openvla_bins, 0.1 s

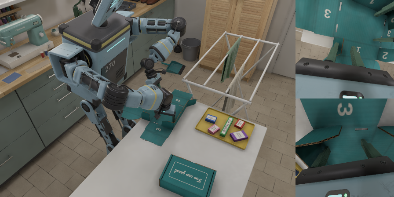R 103 120 1356, 9 63 77, -95 -17 25, 90. L 71 -27 1451, 36 88 32, -50 47 -73, 36. Base. Camera 998, -4 -75 -66

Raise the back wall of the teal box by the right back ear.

128 128 128 128 128 128 209 136 127 134 123 141 111 78 128 128 128
